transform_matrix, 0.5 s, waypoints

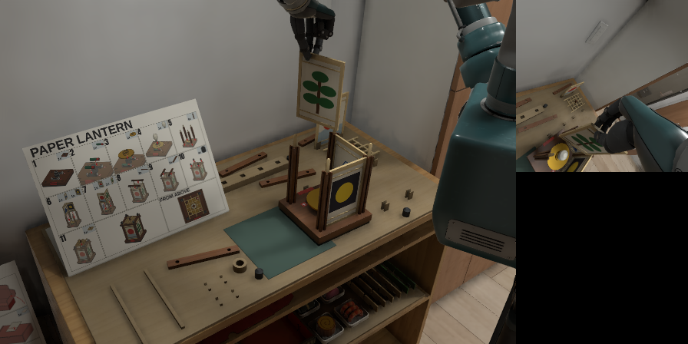R 471 -219 436, -13 -3 -99, -11 -99 4, 0, tips 15 39 124, 23 54 125, 6 54 125, -10 42 56, -22 41 51. Base. Camera 49 780 881, 39 -71 -58, -88 -48 0
matrix: 0.985 -0.110 -0.133 0.471 -0.115 -0.993 -0.025 -0.219 -0.130 0.040 -0.991 0.436; gripper: 0.000; thumb: 0.015 0.039 0.124; index: 0.023 0.054 0.125; middle: 0.006 0.054 0.125; ring: -0.010 0.042 0.056; little: -0.022 0.041 0.051
base: 0.000 0.000 0.000

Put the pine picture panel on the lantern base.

matrix: 0.875 -0.467 -0.129 0.451 -0.467 -0.884 0.031 -0.166 -0.128 0.033 -0.991 0.428; thumb: 0.016 0.052 0.120; index: 0.022 0.048 0.123; middle: 0.006 0.048 0.122; ring: -0.010 0.043 0.056; little: -0.021 0.041 0.052
